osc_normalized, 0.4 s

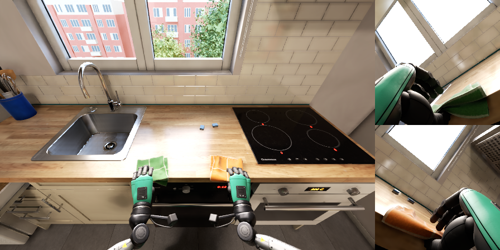R 433 -183 176, 82 -4 -57, 57 -4 82, 21, tips 15 19 125, 21 58 125, 4 52 125, -13 56 122, -27 61 109. L 424 158 183, 81 11 -58, -57 -7 -82, 31, tips 15 -21 125, 21 -67 125, 4 -67 125, -12 -70 122, -28 -67 109. Base. Head 0 39. Camera 88 0 733, 77 0 -63, 0 -100 0

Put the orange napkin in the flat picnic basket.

[0.000, 0.000, 0.000, 0.000, 0.000, 0.000, 0.69, 0.000, 0.000, 0.000, 0.000, -0.038, 0.001, 0.000, -0.020, 0.002, 0.000, -0.042, 0.001, 0.000, -0.039, 0.000, 0.000, 0.000, 0.000, 0.000, 0.000, 0.000, 0.68, 0.001, -0.039, 0.001, 0.000, 0.039, 0.000, 0.000, 0.039, 0.000, 0.000, 0.048, 0.000, 0.000, 0.047, 0.000, 0.000, 0.000, 0.000, 0.000, 0.000]
